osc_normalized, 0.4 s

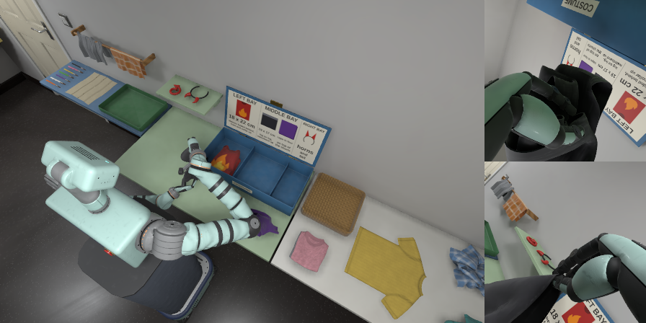R 418 -23 454, 41 40 -82, 58 58 57, 0, tips 14 39 102, 18 49 106, 3 44 104. L 403 24 199, 91 26 31, -28 96 1, 16, tips 13 -25 104, 17 -52 106, 4 -54 105. Base. Camera -82 -565 1385, 48 28 -83, 51 -86 1

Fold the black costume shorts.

[0.000, 0.000, 0.000, 0.000, 0.000, 0.000, 1.00, 0.000, 0.000, 0.000, 0.000, 0.000, 0.000, 0.000, 0.000, 0.000, 0.003, -0.001, 0.001, 0.000, 0.000, 0.000, 1.00, 0.013, -0.137, -0.054, -0.006, 0.097, -0.038, 0.000, 0.046, -0.019, 0.000, 0.000, 0.000]
